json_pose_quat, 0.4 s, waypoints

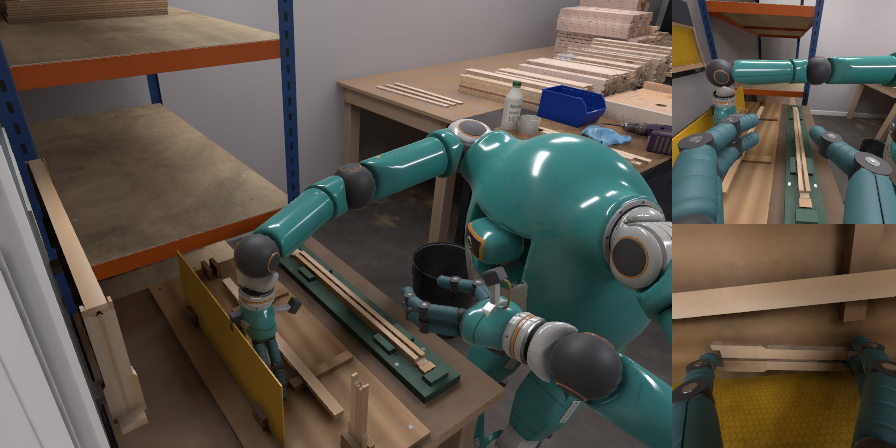R 648 -1 16, 9 2 -100, -18 98 0, 126, tips 0 -82 142, 12 80 143, -12 80 143. L 408 162 235, 25 -95 -17, -97 -25 0, 55, tips 0 37 145, 12 -35 146, -12 -35 146. Base. Camera 753 637 676, -33 -80 -50, -93 38 0
{"right": {"position": [0.648, -0.001, 0.016], "rotation": [0.046, -0.091, 0.995, 0.006], "gripper": 0.126, "thumb": [0.000, -0.082, 0.142], "index": [0.012, 0.080, 0.143], "middle": [-0.012, 0.080, 0.143]}, "left": {"position": [0.408, 0.162, 0.235], "rotation": [0.393, 0.605, -0.467, 0.511], "gripper": 0.055, "thumb": [0.000, 0.037, 0.145], "index": [0.012, -0.035, 0.146], "middle": [-0.012, -0.035, 0.146]}, "base": [0.000, 0.000, 0.000]}

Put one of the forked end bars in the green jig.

{"right": {"position": [0.643, -0.039, 0.014], "rotation": [0.003, -0.157, 0.988, 0.001], "thumb": [0.000, -0.081, 0.142], "index": [0.012, 0.080, 0.144]}, "left": {"position": [0.408, 0.162, 0.236], "index": [0.012, -0.036, 0.146], "middle": [-0.012, -0.036, 0.146]}}
